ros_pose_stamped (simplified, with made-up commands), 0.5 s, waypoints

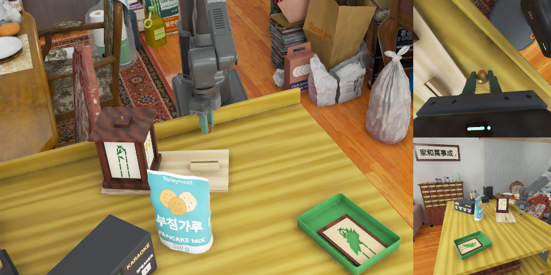R 382 -52 926, 0 0 -100, -83 56 0, 26. Camera 1730 -189 1906, -80 8 -60, 15 99 -8
pose: {position: {x: 0.3815, y: -0.0517, z: 0.9260}, orientation: {x: 0.466, y: -0.885, z: 0.002, w: 0.000}}
gripper: {position: 0.0255}

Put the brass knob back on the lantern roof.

pose: {position: {x: 0.3897, y: -0.0683, z: 1.0891}, orientation: {x: 0.702, y: -0.712, z: 0.002, w: 0.001}}
gripper: {position: 0.0228}
